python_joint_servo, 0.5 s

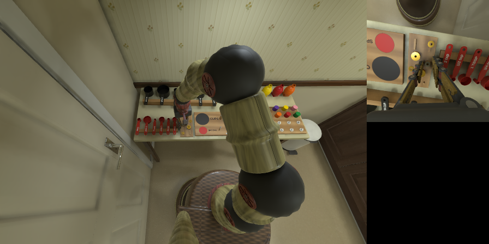R joints -29 14 35 101 0 29 12, 459 243 36, -1 0 -100, -31 95 0, 26. Torso joints 255. Camera 41 201 866, 46 4 -89, 10 -100 0
arm.servo_j([-0.513, 0.250, 0.612, 1.771, 0.002, 0.515, 0.201])
arm.gripper.move(0.026)
torso.move(0.255)

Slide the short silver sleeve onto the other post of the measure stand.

arm.servo_j([-0.513, 0.254, 0.614, 1.769, 0.001, 0.510, 0.201])
arm.gripper.move(0.010)
